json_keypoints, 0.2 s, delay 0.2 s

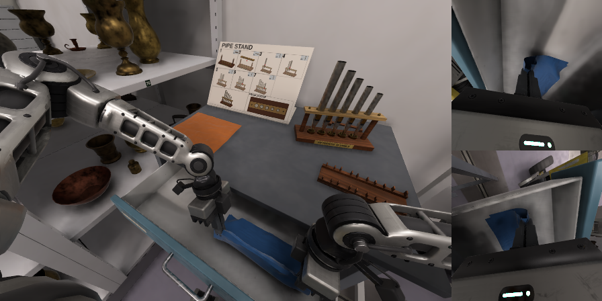R 248 -106 757, -18 4 -98, -96 23 18, 2. L 296 97 759, -25 -30 -92, 96 -22 -19, 2. Base. Camera 121 26 1192, 73 23 -64, 30 -95 0
{"right": {"points": [268.8, -111.0, 875.4, 258.2, -108.6, 755.4, 237.3, -103.5, 759.3]}, "left": {"points": [325.9, 132.0, 869.8, 306.4, 94.1, 757.0, 285.7, 99.0, 761.1]}, "base": [0.0, 0.0, 0.000]}

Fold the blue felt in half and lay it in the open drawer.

{"right": {"points": [247.9, -106.4, 845.8, 222.6, -99.8, 728.1, 201.7, -94.8, 735.1]}, "left": {"points": [303.8, 137.0, 840.2, 270.6, 102.9, 729.6, 250.3, 107.6, 736.4]}, "base": [0.2, 0.0, 0.000]}
